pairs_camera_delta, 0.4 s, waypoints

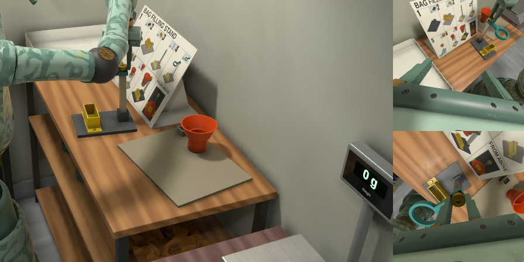R -227 -202 1808, -5 85 53, 100 5 1, 29. L -515 -461 1992, 67 73 13, -39 50 -77, 110. Camera 1003, 8 -85 -52

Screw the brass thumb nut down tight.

R: position x=+0 y=+1 z=+0 rotation rx=-2.2 ry=+35.7 rz=+22.3 grip=-5 | L: position x=+0 y=+0 z=+0
